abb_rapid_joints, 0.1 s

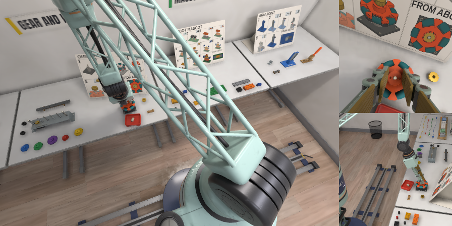R joints -28 56 128 -155 27 4, 680 272 82, 41 0 -91, 0 -100 0, 32. Torso joints 256. Camera 43 189 919, 48 -16 -87, -32 -95 0
MoveAbsJ [-28.0,55.7,127.7,-155.1,27.2,3.8], vmax, fine, tool0;
g_MoveTo 32.3;
Set_torso [256.4];

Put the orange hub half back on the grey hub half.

MoveAbsJ [-27.9,55.7,127.6,-155.5,26.9,4.1], vmax, fine, tool0;
g_MoveTo 47.6;
